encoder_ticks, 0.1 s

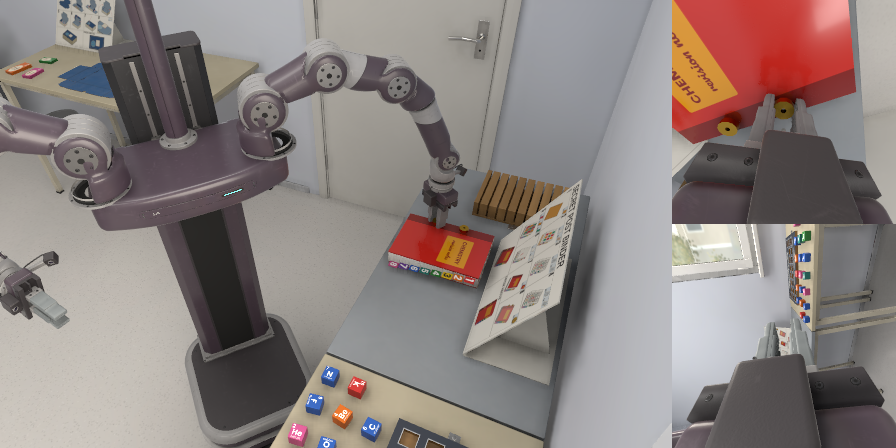R joints 94 59 34 98 -127 -73 75, 220 -340 220, 81 56 -19, -9 -20 -98, 17. L joints 78 65 31 59 0 25 -161, 153 622 55, 0 0 -100, -99 -12 0, 24. Torso joints 831. Base. Camera 1051 -42 1016, -70 27 -66, 40 92 -5
3120,2718,2430,3165,605,1222,2900,17,2935,2792,2396,2721,2050,2332,215,24,831,0,0,2048

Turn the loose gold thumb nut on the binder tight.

3120,2717,2430,3166,605,1222,2900,17,2935,2793,2395,2720,2050,2332,237,36,831,0,0,2048
